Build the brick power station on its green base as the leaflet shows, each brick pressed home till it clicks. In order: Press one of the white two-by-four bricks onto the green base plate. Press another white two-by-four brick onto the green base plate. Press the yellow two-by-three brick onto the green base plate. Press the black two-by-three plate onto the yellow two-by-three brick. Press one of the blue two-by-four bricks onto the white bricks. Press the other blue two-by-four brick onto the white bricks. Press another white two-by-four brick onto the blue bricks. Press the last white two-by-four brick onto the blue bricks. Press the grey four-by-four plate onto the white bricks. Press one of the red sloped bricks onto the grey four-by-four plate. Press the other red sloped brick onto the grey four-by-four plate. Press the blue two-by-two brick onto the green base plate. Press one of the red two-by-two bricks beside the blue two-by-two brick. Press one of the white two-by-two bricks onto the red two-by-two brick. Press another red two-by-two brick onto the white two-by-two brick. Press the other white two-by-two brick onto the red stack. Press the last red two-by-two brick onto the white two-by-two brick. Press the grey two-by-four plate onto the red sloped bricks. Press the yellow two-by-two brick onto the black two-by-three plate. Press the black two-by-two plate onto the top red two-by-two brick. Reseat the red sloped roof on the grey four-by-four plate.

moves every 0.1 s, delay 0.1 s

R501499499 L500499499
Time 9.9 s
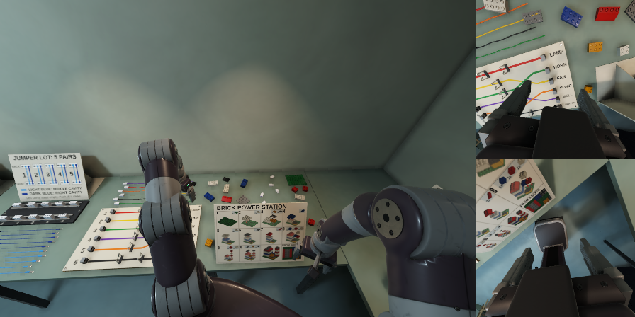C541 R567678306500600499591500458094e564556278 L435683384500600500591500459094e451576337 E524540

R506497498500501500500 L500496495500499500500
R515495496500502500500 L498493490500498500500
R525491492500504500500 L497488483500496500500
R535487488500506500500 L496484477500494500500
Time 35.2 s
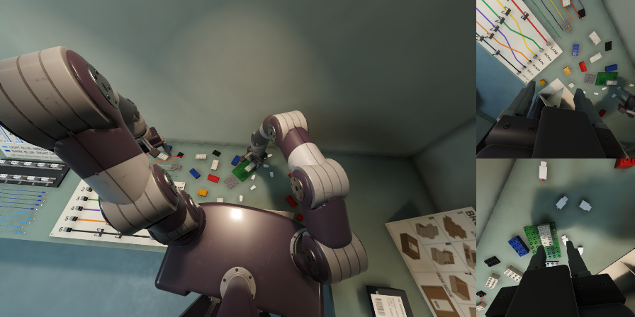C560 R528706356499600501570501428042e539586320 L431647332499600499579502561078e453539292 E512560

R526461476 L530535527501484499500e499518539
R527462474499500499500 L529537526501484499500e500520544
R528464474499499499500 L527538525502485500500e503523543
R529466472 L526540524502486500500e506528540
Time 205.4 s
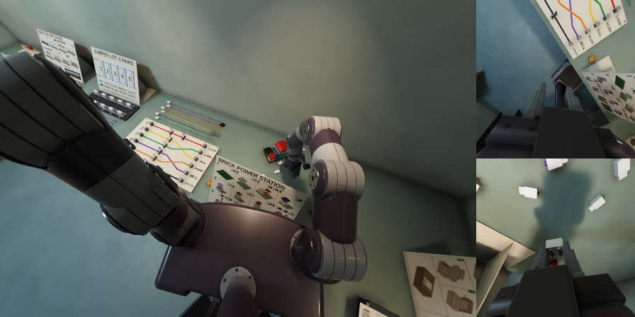C560 R577715345523593472578500563030e562601326 L412638316500600500595500531038e452535280 E512560

R474493529500467500500
R474493529500467500500
R474494529501467500500
R475495529501466501500
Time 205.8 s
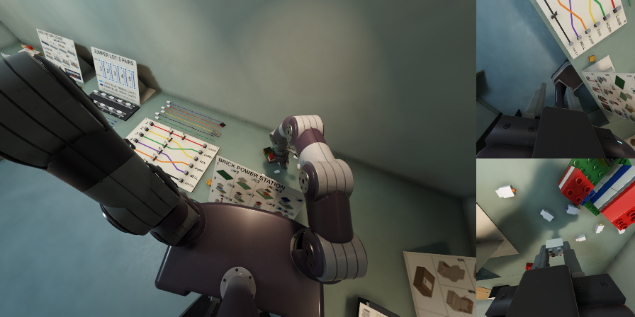C560 R565712360535593489530500595030e547601327 L412638316500600500595500531038e452535280 E512560

R476497529500466501500
R478499529500469500500
R483502526501473500500
R488504519501480501500
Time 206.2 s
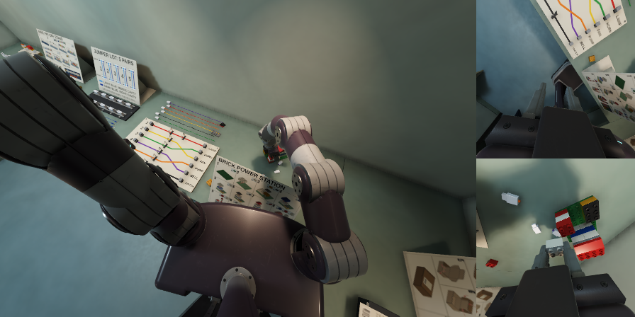C560 R554711373536593506481501598030e541604327 L412638316500600500595500531038e452535280 E512560

R495506510501489501500
R499506504501496500500
hold
hold
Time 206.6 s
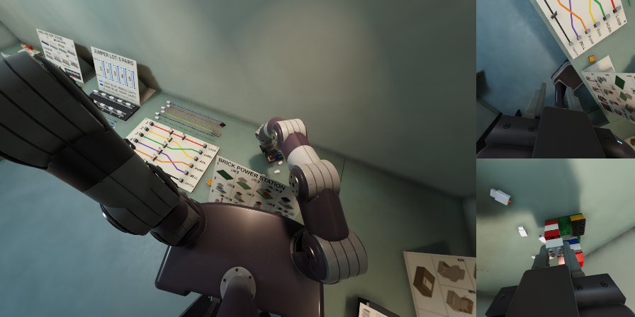C560 R552714377534593512466500594030e541606327 L412638316500600500595500531038e452535280 E512560

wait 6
R501499498
hold
R501499499
hold
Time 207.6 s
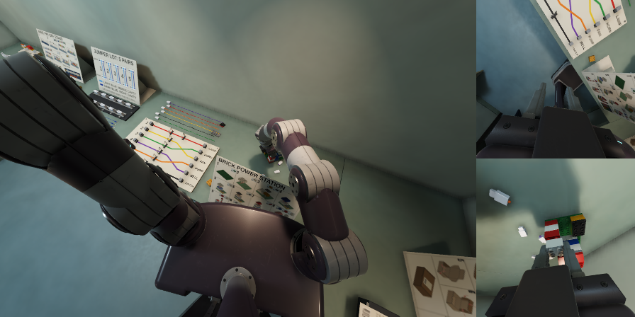C560 R552714377534593512467500594030e541606327 L412638316500600500595500531038e452535280 E512560

hold
R501499499
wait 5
R501499497
R502500496
hold
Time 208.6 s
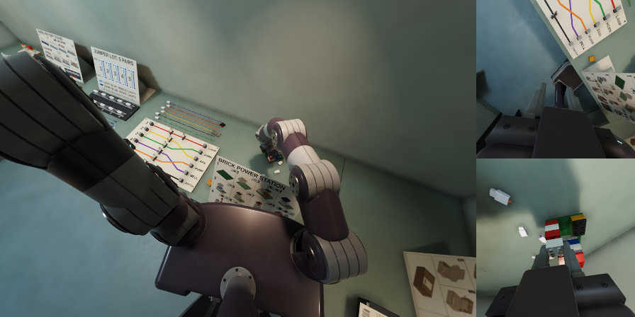C560 R553714377534593512467500594030e541606327 L412638316500600500595500531038e452535280 E512560

R501501498
R501503498
R501504499
R501503499
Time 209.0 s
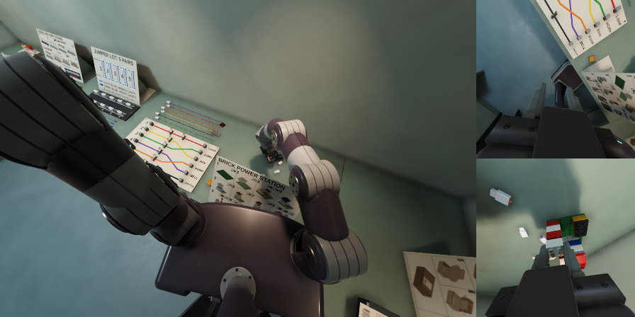C560 R553715376534593512467500594030e541607327 L412638316500600500595500531038e452535280 E512560

R501502499
hold
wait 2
R501506499
R501509499
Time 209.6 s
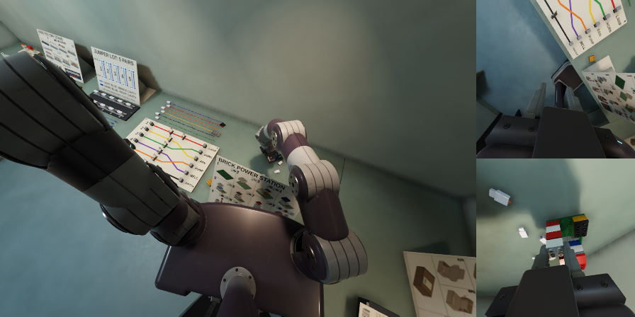C560 R553716377534593512467500594030e541607328 L412638316500600500595500531038e452535281 E512560

R501509499
R501510499
hold
R501509499
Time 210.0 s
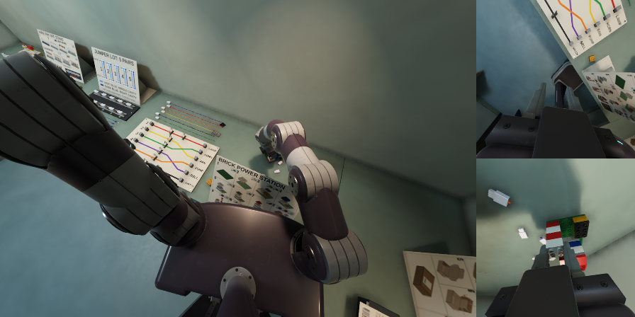C560 R553716377535593512467500594030e541609329 L412638316500600500595500531038e452535282 E512560

R501505499
R501502499
R501501499
hold
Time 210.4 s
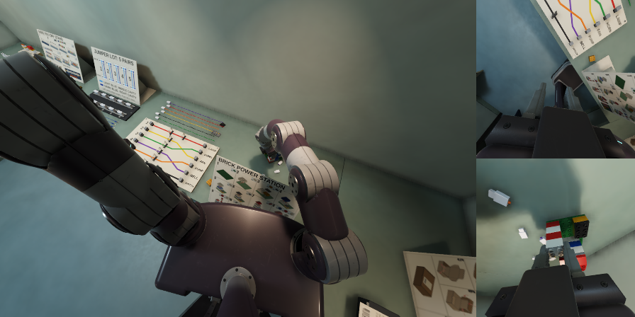C560 R553716376534593512467500594030e541608327 L412638316500600500595500531038e452535281 E512560

hold
R501501499500500501512
hold
R501500499
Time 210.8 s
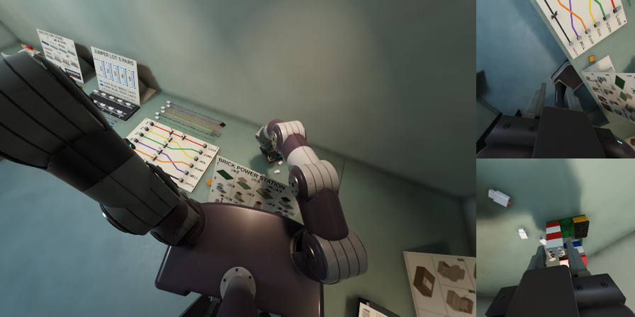C560 R553717376534593512467500594042e541608327 L412638316500600500595500531038e452535281 E512560

hold
hold
hold
hold
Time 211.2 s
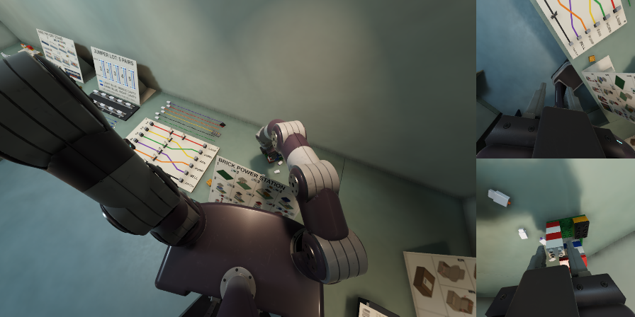C560 R553717376534593512467500594042e541608327 L412638316500600500595500531038e452535280 E512560

hold
R500489499500500500504
R501479498
R504472493501503500500
R509470486501507499500
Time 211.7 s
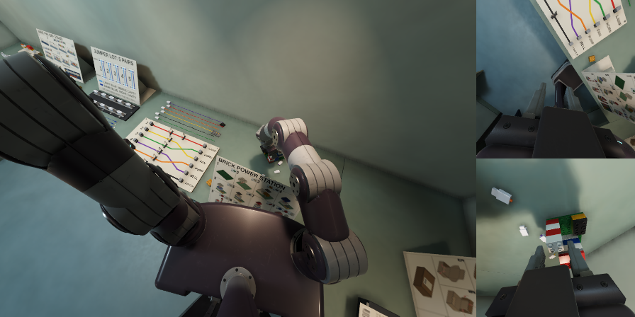C560 R553711376534593512467500594046e542600326 L412638316500600500595500531038e452535280 E512560

R516480476500512499500
R521492468499515499500
R523498465499517499500
R524499464500518499500
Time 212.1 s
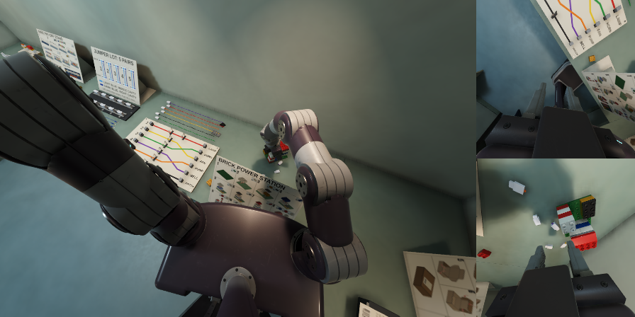C560 R560704365537593506485500599046e545592324 L412638316500600500595500531038e452535281 E512560

R524500463500518498500
R523501463499517498500
R523501463499517499500
R523501464499518499500
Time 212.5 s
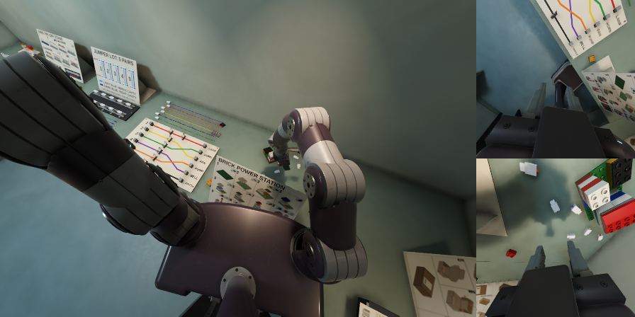C560 R570704350539592496511500599046e551588321 L412638316500600500595500531038e452535281 E512560

R523502464499518498500
R522503463499517498500
R522503464499517499500
R522503464500517499500
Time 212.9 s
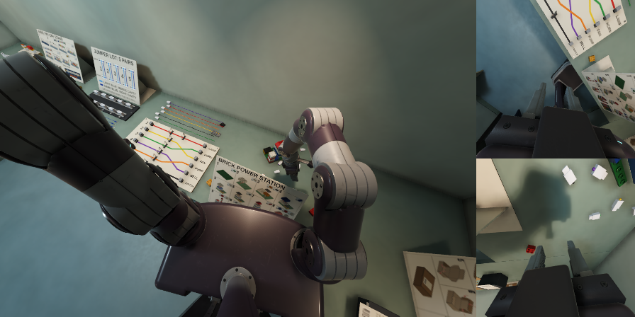C560 R578705336539591486534500594046e556587320 L412638316500600500595500531038e452535281 E512560

R522504464499517499500
R521506464499517499500
R521508464499517498500
R521509464499517498500
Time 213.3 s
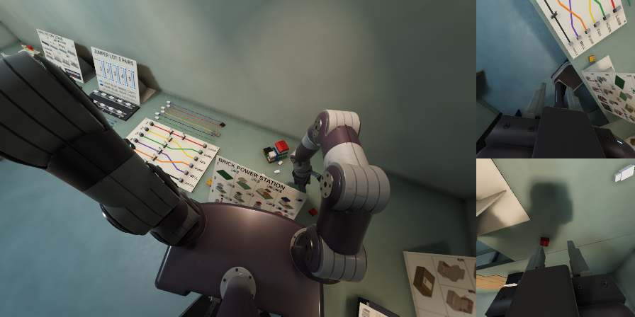C560 R588708319534591474560500580046e568589317 L412638316500600500595500531038e452535281 E512560

R521513464499517499500
R520517465499517499500
R517521471499514499500
R513524479499510499500
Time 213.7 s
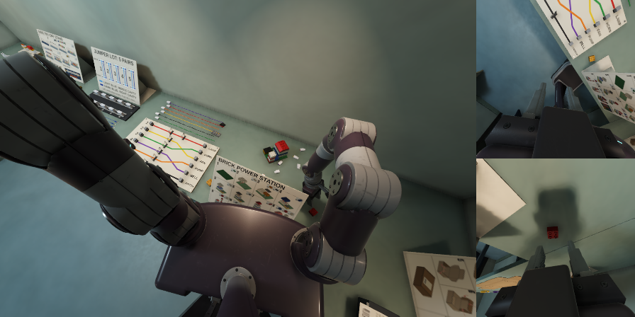C560 R597714304527590465579500561046e579596314 L412638316500600500595500531038e452535281 E512560

R507520488499506499500
R503512495
R500505499
hold
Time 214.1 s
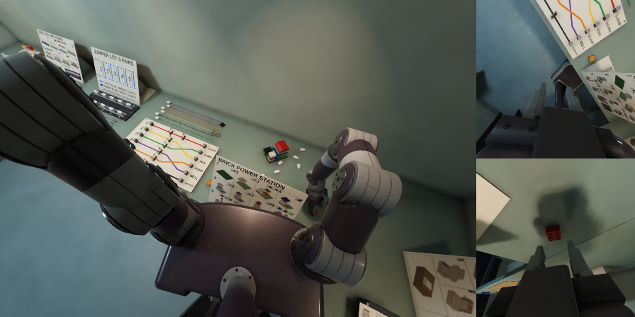C560 R600722299525589462583500555046e582602314 L412638316500600500595500531038e452535281 E512560

R500500500
hold
hold
hold
hold
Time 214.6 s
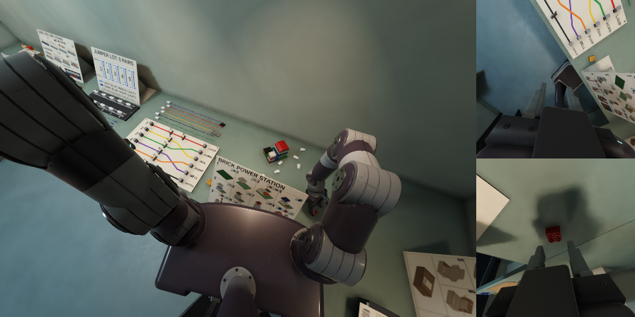C560 R600722299526589462583500556046e582602314 L412638316500600500595500531038e452535281 E512560

hold
hold
R499499500
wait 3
R501508497501501500500
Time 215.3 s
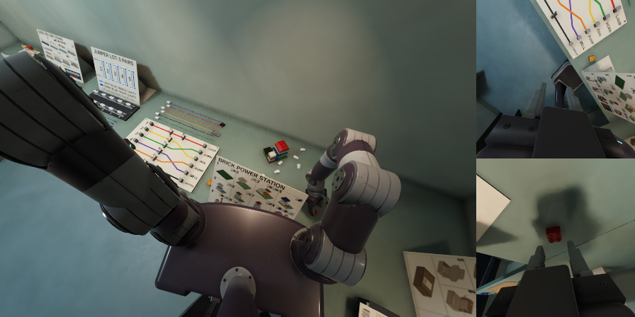C560 R600722299526589462583500556046e582602314 L412638316500600500595500531038e452535281 E512560

R501516496501502500500
R500517497500502500500
R500515499
R500511499
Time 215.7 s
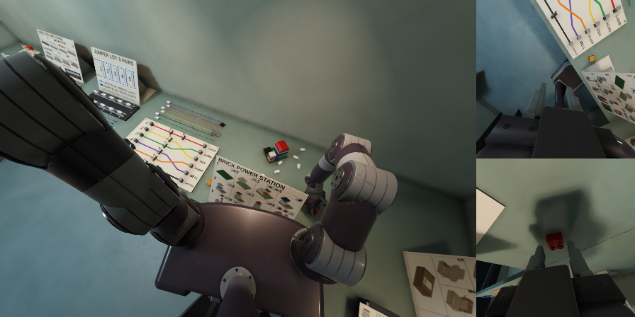C560 R600729298525589461585500553046e583609314 L412638316500600500595500531038e452535281 E512560

R500507499
hold
hold
hold
R500499499500500500460
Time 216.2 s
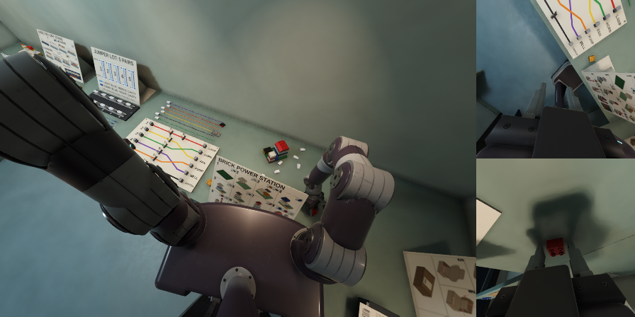C560 R600731298525589462584500554046e583611314 L412638316500600500595500531038e452535281 E512560

R500500499500500500460
R500500499500500500460
R500499499500500500490
R499495502500499500490
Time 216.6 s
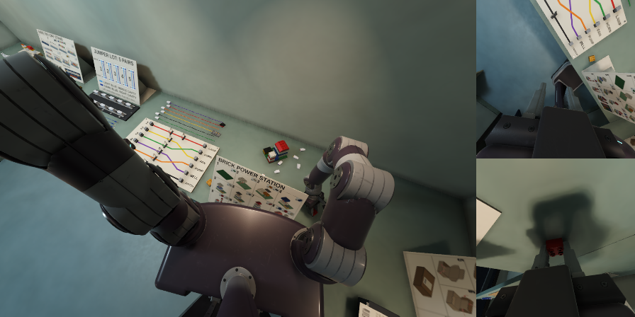C560 R600731298525589461584500554030e583611314 L412638316500600500595500531038e452535281 E512560

R496488506500497500490
R491482514500493500500
R485480524500488500500
R481480530500484501500
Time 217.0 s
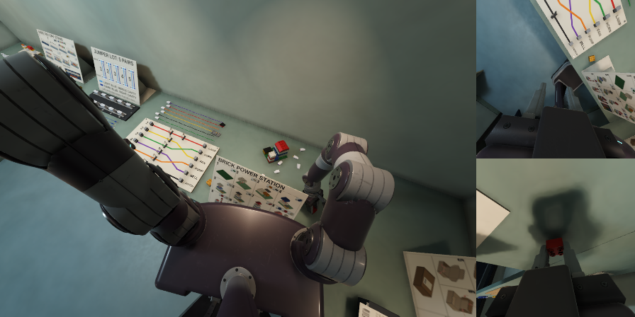C560 R598727302527589463581499558030e579607315 L412638316500600500595500531038e451535281 E512560

R480482533500483501500
R479484534500483500500
R479485534500483500500
R479486534500483500500
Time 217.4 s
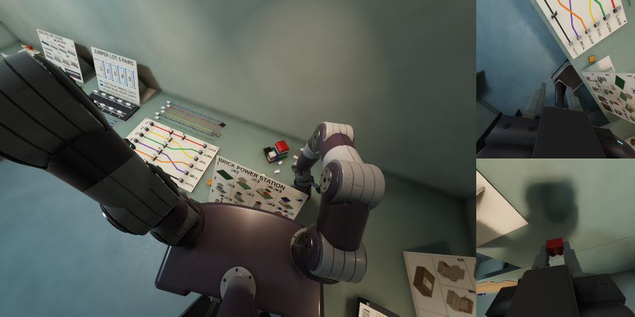C560 R588718318536589472561500579030e564598320 L412638316500600500595500531038e452535281 E512560

R479487534500483500500
R479488535500483501500
R479489535500483501500
R479490534501483500500
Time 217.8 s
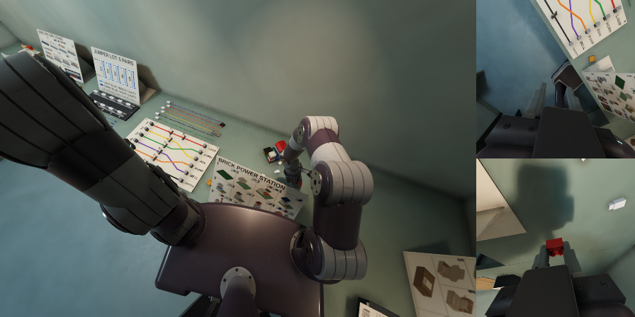C560 R579713334542589482539500592030e554595322 L412638316500600500595500531038e452535281 E512560

R479490534501483500500
R479491534500483500500
R479492534500482500500
R479492534501482500500
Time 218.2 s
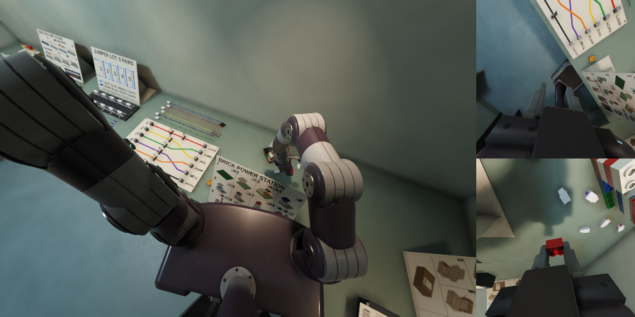C560 R569709350545589494513501599030e546595323 L412638316500600500595500531038e452535281 E512560

R479492535501483500500
R479494534501483501500
R478496534501483501500
R480499532501484500500
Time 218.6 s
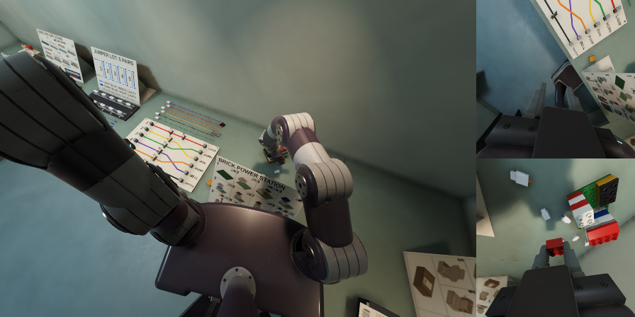C560 R560706365545589506486500599030e541598324 L412638316500600500595500531038e452535281 E512560

R482501528500485500500
R487504520501489500500
R493507510501494500500
R498506503
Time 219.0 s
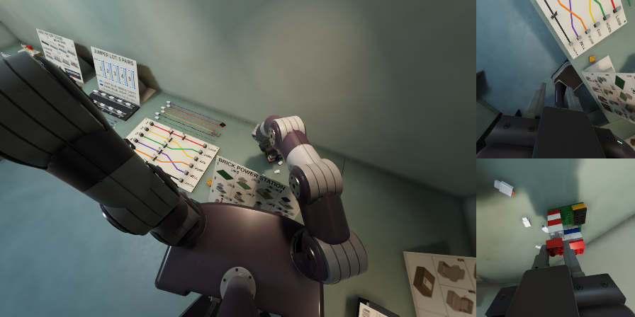C560 R552708376543589515468500595030e538603325 L412638316500600500595500531038e452535280 E512560

R501502500
hold
hold
hold
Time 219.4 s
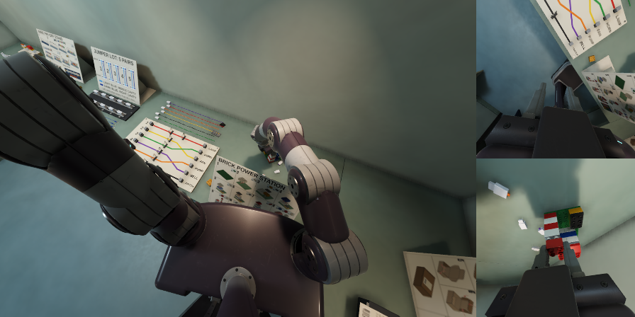C560 R552709377543589515467500594030e538604326 L412638316500600500595500531038e452535280 E512560

hold
hold
hold
hold
R501499498
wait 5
R501500498
R502501497
R502501497
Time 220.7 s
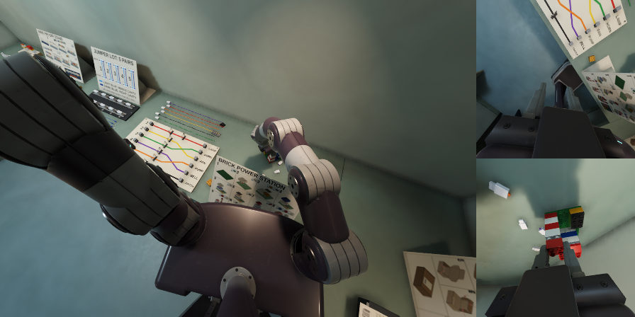C560 R552709376543589515467500594030e538604325 L412638316500600500595500531038e452535280 E512560

R501501498
R500502499
R500503499
R501503499
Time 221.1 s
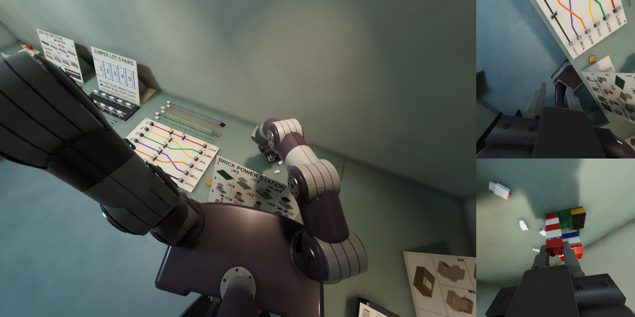C560 R552710376543589515467500594030e538605326 L412638316500600500595500531038e452535280 E512560

R501503499
hold
R501503499
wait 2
R501506499
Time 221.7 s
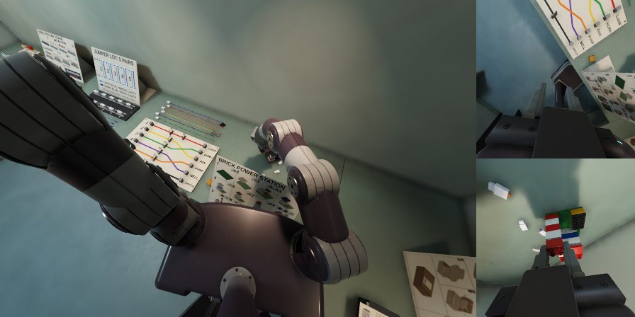C560 R552710377544589515467500594030e538605326 L412638316500600500595500531038e452535281 E512560

R501509499
R501510499
R501510498
R501511499
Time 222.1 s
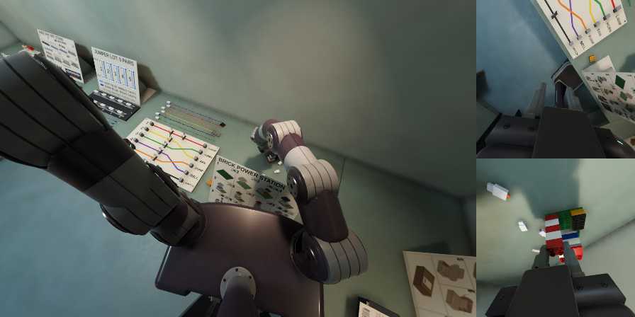C560 R552711377544588516467500594030e538606327 L412638316500600500595500531038e452535282 E512560

R502510499
R502506499
R502502499
R501501499
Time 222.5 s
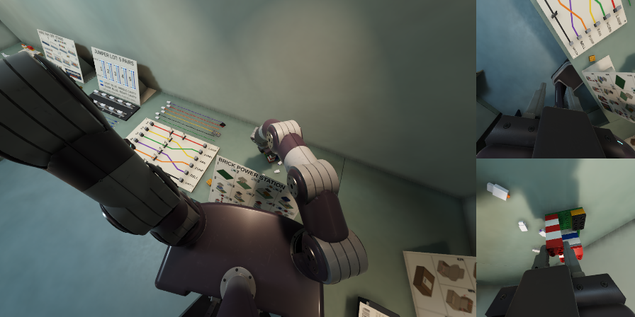C560 R552711377544589516467500594030e538606326 L412638316500600500595500531038e452535281 E512560

hold
hold
R501501498500500501512
hold
